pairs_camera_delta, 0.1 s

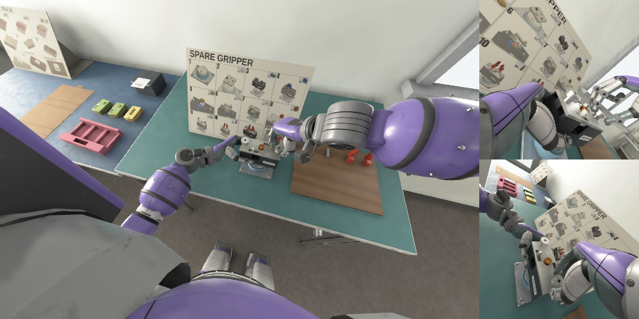R 120 -34 490, 1 48 87, -51 -75 42, 25, tips 14 26 124, 23 66 125, 6 67 125, -10 41 58. L 48 -22 563, 94 34 3, -29 84 -46, 50, tips 16 -14 124, 21 -79 125, 4 -79 125, -12 -79 121. Base. Head 15 61. Camera 1402, 0 -48 -87

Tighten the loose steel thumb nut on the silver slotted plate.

R: position x=+1 y=-1 z=+0 rotation rx=-0.4 ry=-10.7 rz=-18.4 grip=+1 thumb thumb_x=+0 thumb_y=+0 thumb_z=+0 index index_x=+0 index_y=+1 index_z=+0 middle middle_x=+0 middle_y=+0 middle_z=+0 ring ring_x=+0 ring_y=-1 ring_z=+6 | L: position x=+0 y=+1 z=+2 rotation rx=-0.2 ry=-0.2 rz=+0.1 grip=-15 thumb thumb_x=+1 thumb_y=-37 thumb_z=-10 index index_x=+0 index_y=+21 index_z=-4 middle middle_x=+0 middle_y=+11 middle_z=-2 ring ring_x=+0 ring_y=+6 ring_z=-1 | base forward=+0 left=+0 turn_left=+0.0
